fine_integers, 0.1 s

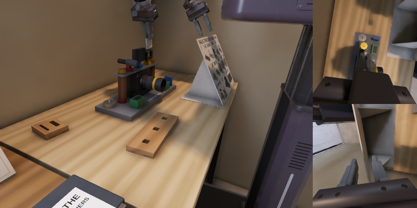R 245 -296 287, -50 3 -86, 86 -5 -50, 36. L 448 -83 263, -3 -46 -89, -100 8 -1, 5. Base. Camera 89 729 331, 33 -86 -40, -93 -37 5
24465,-29643,28728,-19699,-18638,5020,3633,44775,-8335,26344,18709,-20298,4651,462,0,0,0

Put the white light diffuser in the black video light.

24481,-29669,28714,-19701,-18638,5024,3632,44998,-8333,25394,18701,-20267,4720,48,-9,13,1
